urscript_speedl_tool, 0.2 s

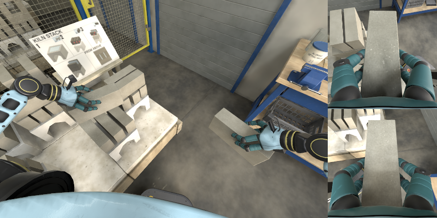R 306 485 225, -43 75 50, 76 0 64, 58, tips 18 -38 131, 19 36 131, -19 36 131, -19 -39 131. L -323 483 391, 57 73 38, 57 -1 -82, 58, tips 18 36 131, 19 -38 131, -19 -38 131, -19 36 131. Base. Head 12 54. Camera 973, 0 82 57, 100 0 0

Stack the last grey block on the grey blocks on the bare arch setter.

speedl(in_tool([0.000, 0.000, 0.000, 0.00, 0.00, 0.00]), a=5) # right
rq_move(156) # right
set_thumb([0.000, 0.000, 0.000]) # right
set_index([0.000, 0.000, 0.000]) # right
set_middle([0.000, 0.000, 0.000]) # right
set_ring([0.000, 0.000, 0.000]) # right
speedl(in_tool([-0.077, -0.230, -0.024, 0.41, 0.03, -0.43]), a=5) # left
rq_move(156) # left
set_thumb([0.000, 0.000, 0.000]) # left
set_index([0.000, 0.000, 0.000]) # left
set_middle([0.000, 0.000, 0.000]) # left
set_ring([0.000, 0.000, 0.000]) # left
set_base([0.000, 0.000, 0.00])
set_head([0.00, 0.00])
